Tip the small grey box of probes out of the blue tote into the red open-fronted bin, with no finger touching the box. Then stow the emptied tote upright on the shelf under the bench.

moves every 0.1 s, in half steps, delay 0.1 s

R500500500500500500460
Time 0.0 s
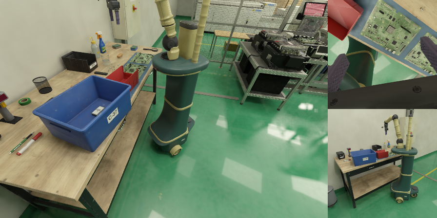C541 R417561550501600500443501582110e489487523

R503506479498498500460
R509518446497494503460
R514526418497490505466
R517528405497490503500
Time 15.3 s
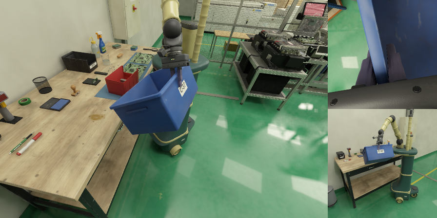C541 R525593386514589458410530533015e509494475

R526596506510486524500
R520598507512488524500
R515598509512490524500
R510600508513490526500
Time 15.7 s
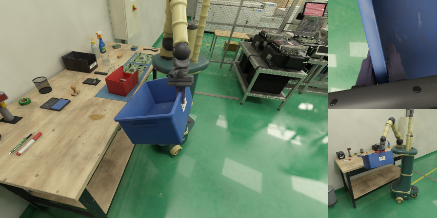C541 R531616386505592462404515525015e520503461

R506600507511492526500
R501598506511492526500
R496598507511494526500
R490600509511494526500
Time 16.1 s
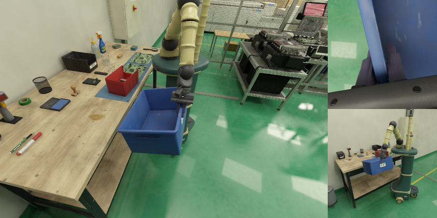C541 R532640387494594465402501519015e536517449

R487600507508496525500
R487600505508496523500
R487598507507498521500
R489596505507500521500
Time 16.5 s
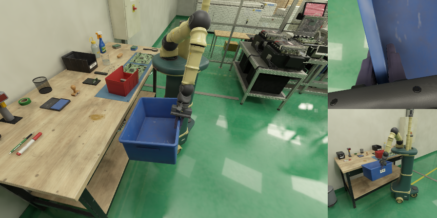C541 R530661387487593466401491515015e546532441

R489592507507500519500
R491578506506500517500
R491542506
R491506506
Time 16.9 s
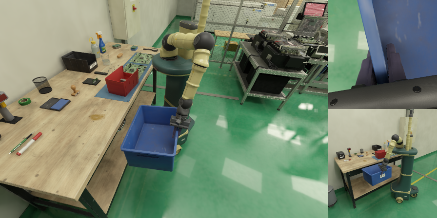C541 R529681387482593467402486515015e555552435

hold
hold
R499494502503500514500
R497494503506500517500
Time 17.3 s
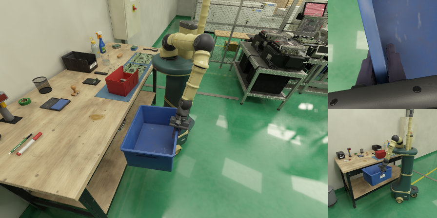C541 R529681387480593468402484515015e556554435

hold
R497496503503500512500e514504507
R497504503501500512500e514512507
R497512505e516520506
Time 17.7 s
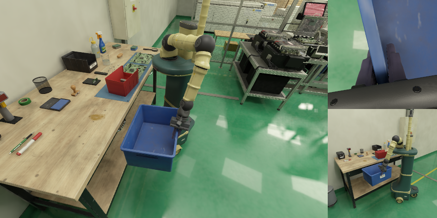C541 R529683387478593469403482515015e557556435

R499518504e516532504
R497524503501500514500e513536503
R497526503e566558527
R498534500e578574532
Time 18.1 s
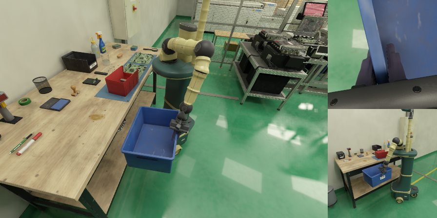C541 R529689387478593469403482515015e561564437

R501548506503500514500e562578526
R495552514e534568514
R484546518e511550503
R488530517e505532505
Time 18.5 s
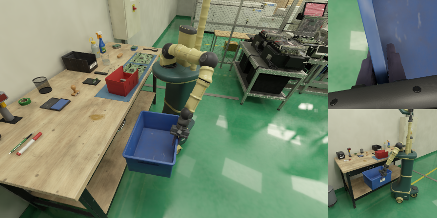C541 R530700386476592470403480515015e567579439

R488530517e517538510
R487536524e526548514
R487540522e528552514
R486536520e526548514
